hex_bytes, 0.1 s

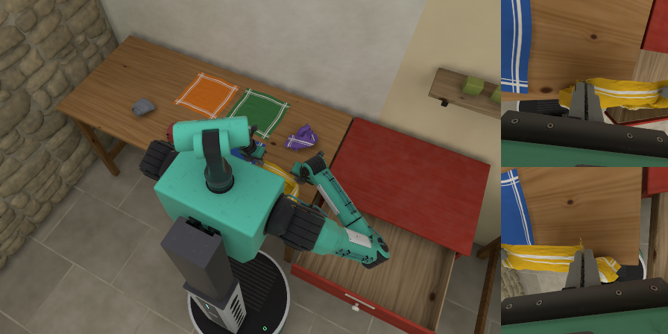R 156 1404 792, -22 93 28, 86 32 -39, 2. L -4 1406 880, 37 93 -2, 81 -33 -48, 2. Base. Camera 2385, -3 85 52, 100 4 0

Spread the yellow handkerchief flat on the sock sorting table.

88682A872800800800FFF8877DA86F800800800FCE800800800
